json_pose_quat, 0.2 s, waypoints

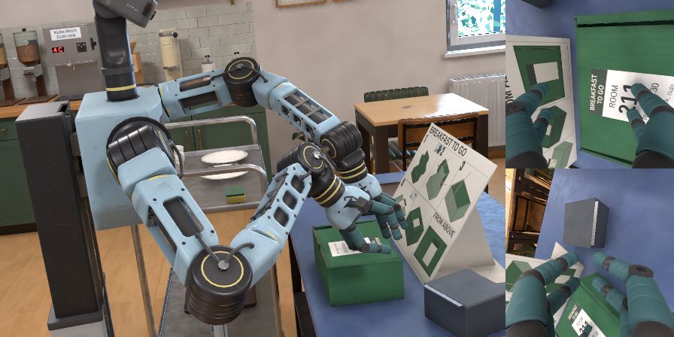R 491 -258 1024, 64 -10 -76, -75 -29 -59, 16, tips 19 -21 131, 19 11 131, -19 11 131, -19 -21 131. L 548 -75 969, 29 -4 -95, -94 14 -30, 99, tips 19 58 131, 19 -58 131, -19 -58 132, -19 58 131. Base. Camera 79 -1315 1511, 16 95 -27, 98 -19 -10
{"right": {"position": [0.491, -0.258, 1.024], "rotation": [0.166, -0.745, 0.571, -0.302], "gripper": 0.016, "thumb": [0.019, -0.021, 0.131], "index": [0.019, 0.011, 0.131], "middle": [-0.019, 0.011, 0.131], "ring": [-0.019, -0.021, 0.131]}, "left": {"position": [0.548, -0.075, 0.969], "rotation": [0.098, -0.644, 0.750, -0.114], "gripper": 0.099, "thumb": [0.019, 0.058, 0.131], "index": [0.019, -0.058, 0.131], "middle": [-0.019, -0.058, 0.132], "ring": [-0.019, 0.058, 0.131]}, "base": [0.000, 0.000, 0.000]}

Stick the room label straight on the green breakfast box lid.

{"right": {"position": [0.493, -0.258, 1.023], "rotation": [0.164, -0.745, 0.573, -0.300], "middle": [-0.019, 0.010, 0.132]}, "left": {"position": [0.537, -0.073, 0.975], "rotation": [0.102, -0.643, 0.750, -0.116], "gripper": 0.100, "index": [0.019, -0.058, 0.132], "ring": [-0.019, 0.059, 0.131]}}
